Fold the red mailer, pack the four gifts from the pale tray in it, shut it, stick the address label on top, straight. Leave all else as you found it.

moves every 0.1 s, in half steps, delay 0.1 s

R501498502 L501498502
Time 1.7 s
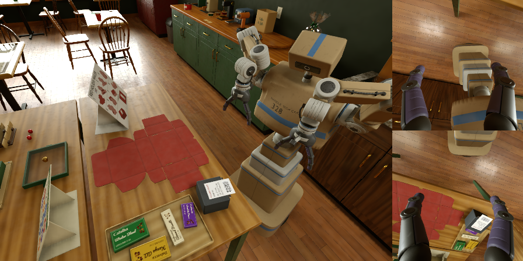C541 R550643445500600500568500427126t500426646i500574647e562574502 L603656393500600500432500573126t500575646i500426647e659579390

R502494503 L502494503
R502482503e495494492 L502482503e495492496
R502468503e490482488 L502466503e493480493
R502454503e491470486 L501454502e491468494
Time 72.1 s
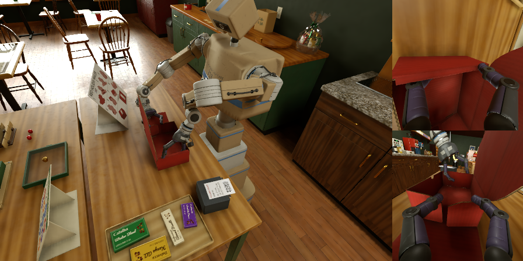C541 R445685475548504412412493452054t500464646i500534646e453643562 L473688417456583466431444453067t500546645i500462646e511591406

L504496500494506506500i500502500
Rt500500501i500502501 L504496500495510503500t500495500i500504500
Rt500501500i500503501 L504498500498510501500i500503500
L503500498499510498500t500497500
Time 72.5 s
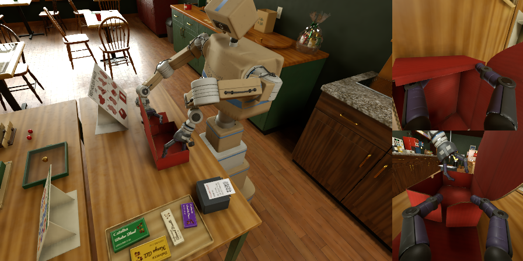C541 R444685475548504412413493452053t500464646i500533646e452642562 L473687417451580465432440458065t500542646i500461646e511591406

Ri500504501
Ri500504501 Li500502500
Ri500504501
Ri500504501
Ri500505501 Lt500498500
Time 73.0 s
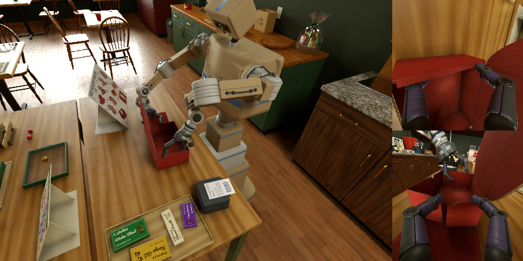C541 R444685475548504412413493452052t500465646i500533647e452642562 L473687417450580466431440460065t500542646i500461646e511591406

R502498499500500500500 L502498499500500500500
hold
Ri500504500
R506500501
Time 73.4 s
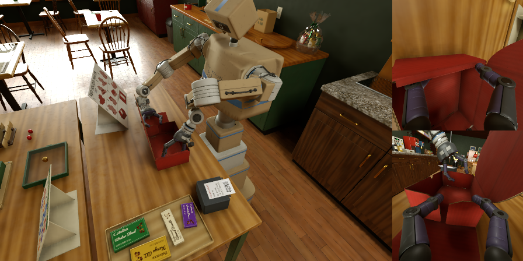C541 R444684474548504412413491452057t500465646i500538648e452642562 L473687417450580466431440460065t500542646i500461646e511591406

Ri500500499
R507504503503500498500t500499500 L506500498
R509512506507502496500i500499500 L508500497501502497500
R510518508508502495500i500498500 L510500496i500501500
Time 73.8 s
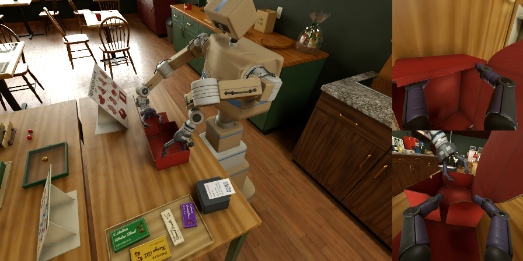C541 R444684474548504412413492452057t500465646i500538647e452643563 L473687417450580466431440460065t500543646i500461647e511591405

R508518509508502495500i500497500 L507500496501502497500
Ri500496499
R508518505i500495499
Rt500497500i500494499
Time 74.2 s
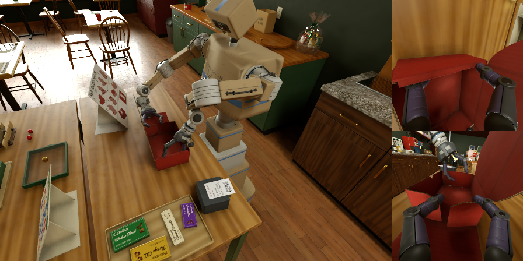C541 R444685475547504412412493452056t500466646i500539647e453643564 L473687417450580467430441460065t500543646i500462647e512591404

hold
Rt500496501i500494500 L504500495501502497500
L501502494503502493500
Ri500495500 L500504493504502491500
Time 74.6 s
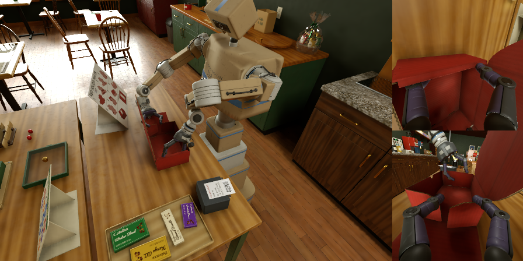C541 R444685475547504412412493452053t500466646i500536646e453643564 L473687417451581468429441460065t500543646i500462647e512590403

Rt500495500 L501508494504504491500
L501512494504504491500e514514474
Rt500493500 L501514494505504490500e514524470
Rt500492501 L501518494506502487500e514520474
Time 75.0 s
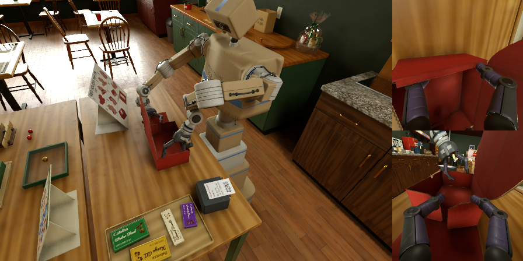C541 R445685475547505412412494452048t500468645i500532646e452643563 L473687417453583470427445460067t500544645i500461647e515592399

Ri500500501 L502520492506502487500
Rt500491502i500501501 L502520492506502487500t500495501i500502500
Ri500502501 L502522492506502487500t500493501i500503500
Rt500490501 L502522492506500487500
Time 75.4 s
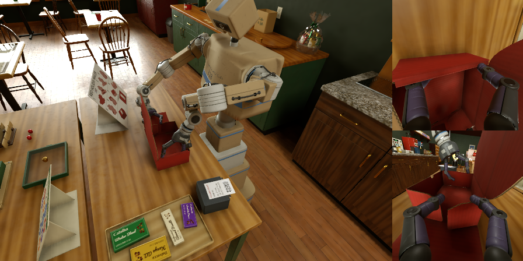C541 R445685475547505412412494452048t500467646i500532647e453643563 L473688417455585473425448460068t500547645i500462647e516592397

Ri500503500 L504522491
Rt500489501 L504522491
Rt500488501
Ri500504500 Li500501500
Rt500487501
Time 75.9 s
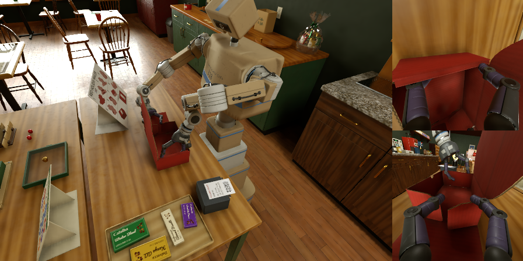C541 R445685475547505412412494452049t500467646i500532647e452643563 L473688418455585473424448461069t500548645i500463647e516593397

Ri500505500
hold
R507512500t500486500i500506500
R507502500
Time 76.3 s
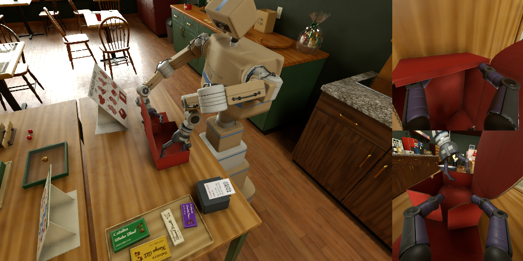C541 R445685475547505412412495452052t500465646i500533646e452643563 L473688418456585473424448461069t500548645i500463647e516593397

R506492501 Lt500492502
R503482501 Lt500492502i500496500
R517478496500504500500t500497501i500504501 Lt500489502
R547482492498516504500t500507500i500502500 Lt500486501
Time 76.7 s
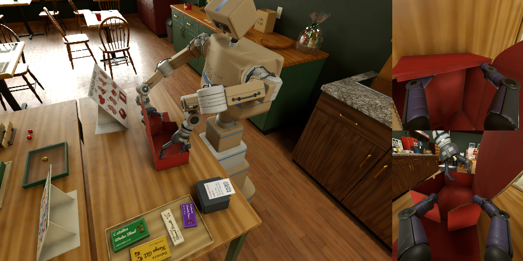C541 R446682475547506412412496453069t500453646i500538647e453643568 L473689417456586473424449460075t500552645i500461647e516593397

R557490492495522508500t500511500i500498500 Lt500484501
R537498495494516513500t500510499i500497500 Lt500482501
R514506496494506513500t500505500i500497500 Lt500480501
R502508496i500498500 Lt500478500
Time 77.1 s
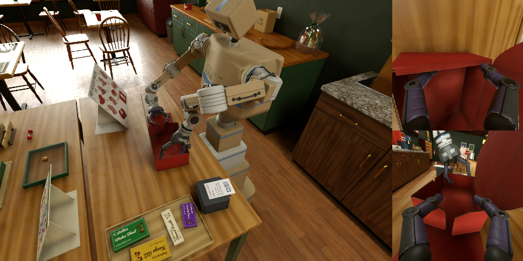C541 R453682474537506407408488463055t500465646i500536647e462652579 L472688417456586473424449460075t500551646i500459647e516593397

R501508497 Lt500477500
R501506497 Lt500476500
R501504497t500499500 Lt500474499
R499504498499500503500 Lt500473499
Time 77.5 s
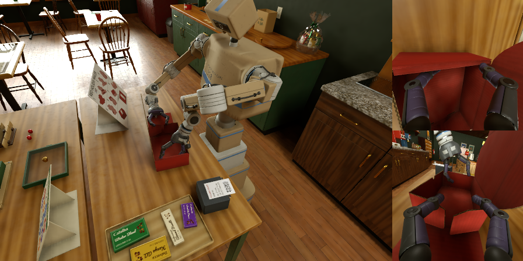C541 R452683473537506407408487463053t500466646i500536647e461652578 L472688416456585473424448461073t500549646i500459647e516593397

R499504498 Lt500473498
R499504498t500498500 L511520498t500472497
Lt500471497
Rt500497500 L512522497t500470497
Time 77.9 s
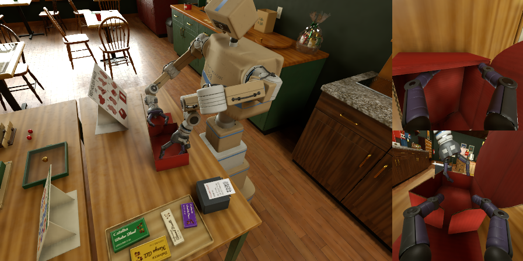C541 R452684473537506407408486463054t500465646i500536647e461651577 L472688416456585473424448461071t500547646i500459647e516592397

Lt500470496
Lt500469496
Lt500468495
Lt500468495
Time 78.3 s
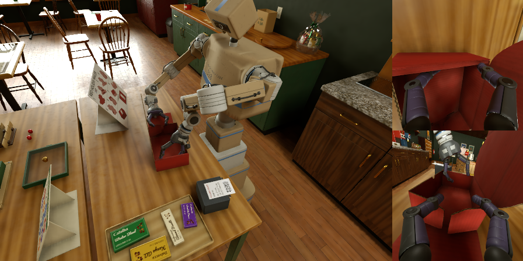C541 R452684473537506407408486463054t500465646i500536647e461651577 L471688416455585473424448461070t500546646i500459647e516592397

Rt500497500 Lt500467495
R506500501502502499500t500490500i500505500 L515520498t500466494
R513492509505512490500t500489500 L515514498
R515488524506516484500t500489500i500505500 L516510499
R509490551505512485500t500494500
R503504560504504488500t500501500
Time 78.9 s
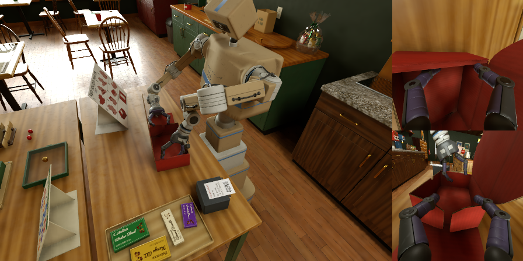C541 R453682476530507405405494470069t500454646i500540647e467654586 L472687416456586473424449461062t500537646i500459647e516591397

R504528543502500489500t500504500 Lt500476495
R507538507t500505500 Lt500478495
R513528473501500497500 Lt500478496
R518510453 Lt500479496
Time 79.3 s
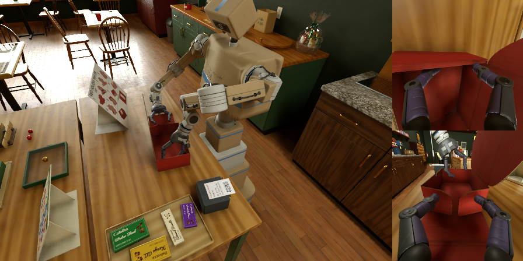C541 R453688483530506405405501470067t500458646i500541647e468655586 L472687416457586473424449460061t500537646i500459647e517591396

R518502450 Lt500480496
R512492466500500500500 L511510502505500497500t500481497
R503476501 L508492505504504507500t500482497
R495456529500498507500 L503472512509498511500t500483497
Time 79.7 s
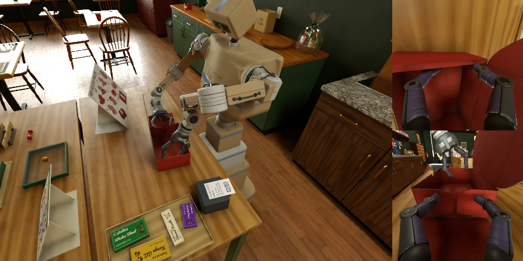C541 R456688475530506405405501470066t500458646i500541647e468656583 L473688416456586474424449460051t500526644i500459647e517592396

R496434545500492522500 L493452523517474501500t500512502
R498424549499486539500 L493456533526448486500t500520503
R498444542499480558500 L493472530530432481500t500519503
R495464534497474570500e457436522 L496482524533426484500t500510501
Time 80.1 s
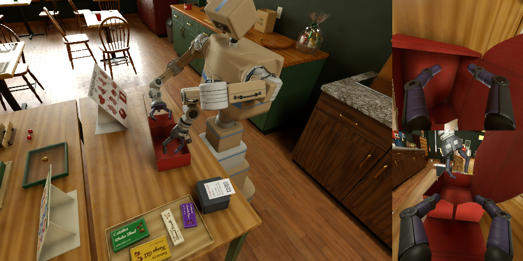C541 R455676484534512407408482464066t500458646i500541647e464647593 L471680421463590476435457437059t500535646i500459647e516586399

R497476528498472575500e458436515 L499488517531424485500e487488525
R497478528499472577500 L501488516529422486500e488484526
R498480530498472579500 L500486519529422486500e491486523
R496480531497472578500 L498486523529422486500e492498514
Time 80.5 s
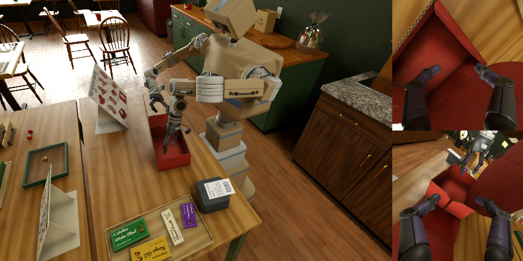C541 R453672490539532414438439450066t500458646i500541647e457635598 L471678425485597482477479405066t500541646i500459647e514584404

R494482532496470576500 L496488527530422488500e492510510
R492486531495470574500 L492492543527428490500e486518519
R490488533493468575500 L481494571517444494500e475508549
R485492536492464574500 L475496592510460496500e466504576
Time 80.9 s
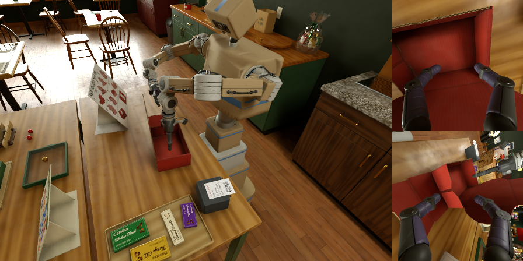C541 R451669497534549420491417445066t500458646i500541647e456626602 L469676433499600498529498404066t500541646i500459647e511585409

R478498540490462570500 L475496587503476498500
R470506543487456570500 L482498566502484499500
R462514545486450564500 L493498530
R458518546485446559500
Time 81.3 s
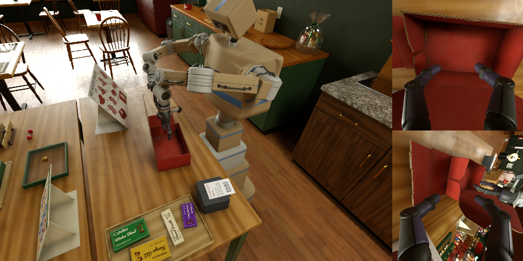C541 R445670506529559424547422458066t500458646i500541647e455620605 L465676449501600500544499410066t500541646i500459647e506586421

R454520546484446557500 L502498496
R451522550483444558500
R451522550484444557500
R451522550484444560500
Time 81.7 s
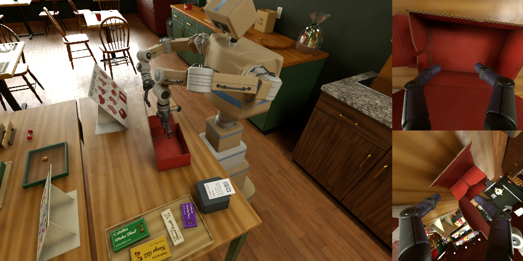C541 R435675516533562429584447493066t500458646i500541647e452617602 L464676449501600500544500410066t500541646i500459647e506586421

R451522550484444560500
R456520547486446556500
R463516542487452551500
R473512532491464539500
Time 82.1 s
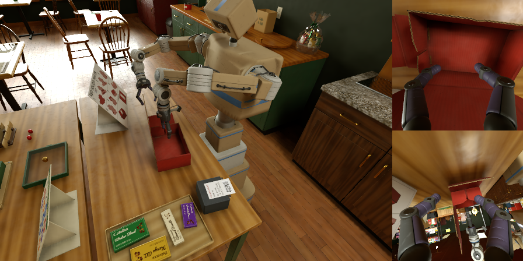C541 R425680527533568434593485532066t500458646i500541647e449613597 L464676449501600500544500410066t500541646i500459647e506586421

R486506516495480522500
R498500504
hold
hold
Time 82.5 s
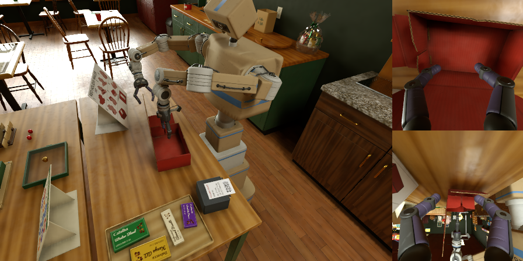C541 R422682530532570436590499544066t500458646i500541647e448612596 L464676449501600500544500410066t500541646i500459647e506586421

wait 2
R507496496
R508496495
R508496495
hold
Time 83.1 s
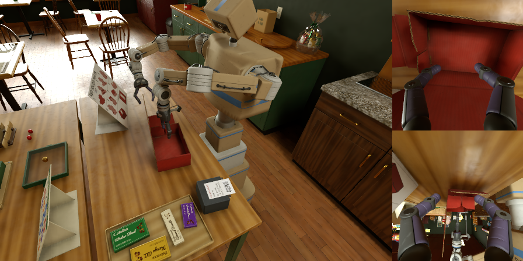C541 R422682530532570436590499544066t500458646i500541647e448612596 L464676449501600500544500410066t500541646i500459647e506586421

hold
hold
B500506496
B500519488
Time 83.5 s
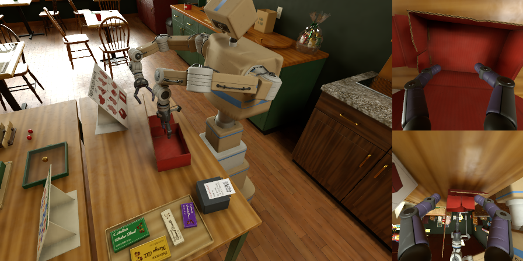C541 R422682530532570436590499544066t500458646i500541647e449612596 L464676449501600500544500410066t500541646i500459647e506586420

B501534477
L507498493501500502500 B502546469
B502553465
B502554464
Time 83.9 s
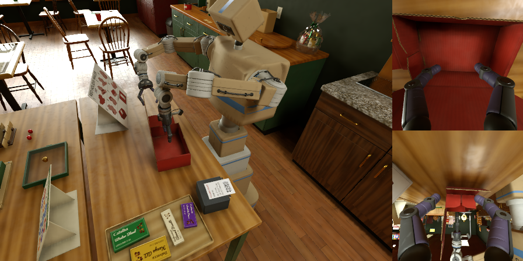C541 R432682523527570434593499536066t500458646i500541647e464612588 L467676440500600500536500407066t500541646i500459647e507586407

B502547469
B501534478
B500519488
hold
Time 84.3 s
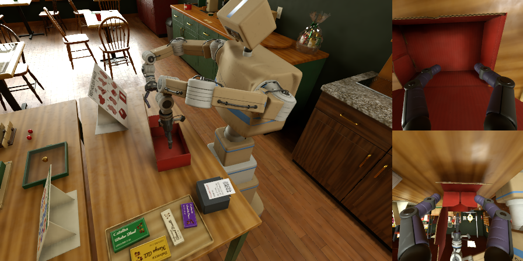C541 R440682517522570432595499530066t500458646i500541647e475612580 L469676432500600500530500405066t500541646i500459647e506586398

hold
hold
hold
hold
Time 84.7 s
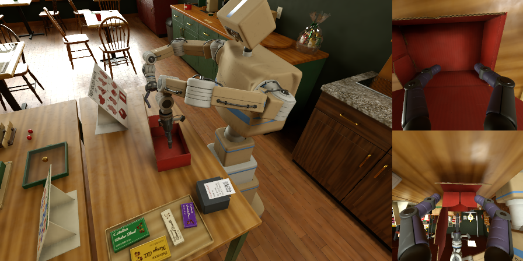C541 R440682518522570432595499530066t500458646i500541647e475612580 L469676433500600500530500405066t500541646i500459647e506586398

R507506496 L513520494
R508518497 L517544494
R508530495 L513570494
R510534494 L507580496501500502500
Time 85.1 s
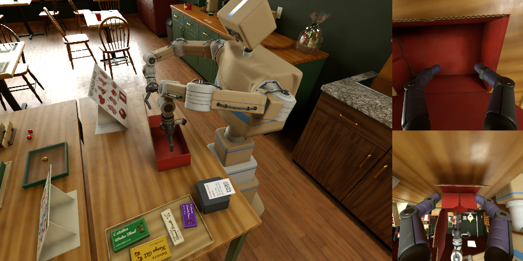C541 R440686517522570432595499530066t500458646i500541647e475614579 L471684432501600500530500405066t500541646i500459647e505592396

R510536494499500503500 L504578500
R510536494 L504568500
R508530495 L503548498
R507526493 L502532499
